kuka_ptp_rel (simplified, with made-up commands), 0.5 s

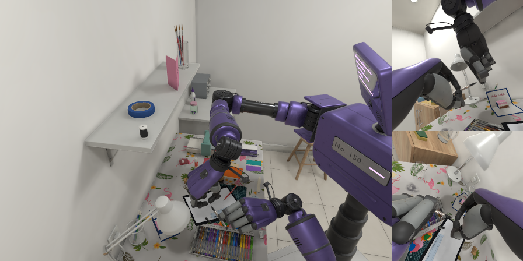R joints 100 39 -90 112 69 -93 68, 716 -238 203, -22 -18 -96, 97 0 -23, 0, tips 30 66 196, 32 94 199, 11 76 129, -17 71 115, -37 68 105. L joints 35 3 -72 113 -58 -84 84, 696 -128 195, 83 -22 -52, -56 -27 -78, 0, tips 30 -67 196, 32 -92 198, 12 -79 110, -17 -75 98, -39 -74 89. Torso joints 392. Camera 1043 527 1149, -28 -79 -54, -94 34 -1

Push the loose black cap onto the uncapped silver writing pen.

R: PTP_REL {A1 -0.29, A2 -1.36, A3 0.10, A4 -0.07, A5 -0.19, A6 -0.47, A7 1.20}
R: GRIP(0.1)
R: SET_thumb({thumb_x 0.1, thumb_y 1.8, thumb_z -0.3})
R: SET_index({index_x -0.1, index_y -1.8, index_z -0.6})
R: SET_middle({middle_x 0.1, middle_y -0.1, middle_z -1.1})
